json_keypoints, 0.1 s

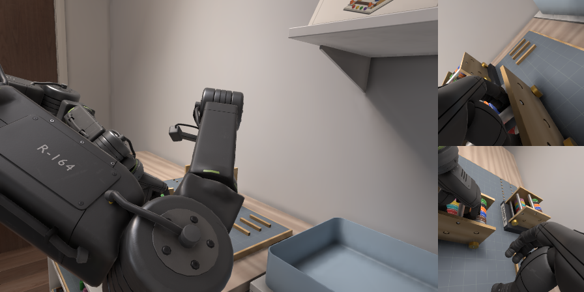R 492 -223 190, 0 0 -100, 71 70 0, 37, tips 13 15 105, 17 64 105, 3 64 105, -11 64 102, -23 66 91. L 469 -80 91, 10 4 -99, -98 17 -9, 26, tips 13 -20 104, 19 -59 105, 6 -58 105, -9 -34 54, -19 -33 48. Base. Camera 52 -617 401, 75 63 -20, 65 -76 6
{"right": {"points": [492.2, -223.3, 310.5, 472.2, -243.3, 190.5, 512.4, -203.4, 190.5], "thumb": [12.6, 14.7, 104.7], "index": [17.5, 63.8, 105.4], "middle": [3.1, 64.1, 105.2], "ring": [-10.9, 64.0, 102.1], "little": [-22.7, 65.9, 91.3]}, "left": {"points": [457.3, -84.2, 210.8, 446.2, -75.7, 89.4, 491.3, -83.5, 93.4], "thumb": [12.9, -19.9, 104.4], "index": [19.4, -58.8, 105.2], "middle": [5.8, -58.1, 105.1], "ring": [-8.7, -34.5, 53.9], "little": [-18.5, -33.1, 47.9]}, "base": [0.0, 0.0, 0.000]}

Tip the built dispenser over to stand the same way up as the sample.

{"right": {"points": [492.2, -223.2, 310.5, 472.1, -243.4, 190.6, 512.5, -203.4, 190.5], "thumb": [12.8, 14.0, 104.7], "ring": [-10.8, 64.1, 102.1], "little": [-22.7, 66.0, 91.3]}, "left": {"points": [458.5, -85.1, 214.1, 445.6, -76.3, 92.6, 493.7, -84.7, 96.8], "thumb": [13.0, -19.5, 104.4], "index": [19.4, -58.9, 105.2], "middle": [6.8, -65.1, 106.1], "ring": [-8.7, -34.5, 54.2], "little": [-17.5, -33.1, 48.9]}, "base": [0.0, -0.1, 0.000]}
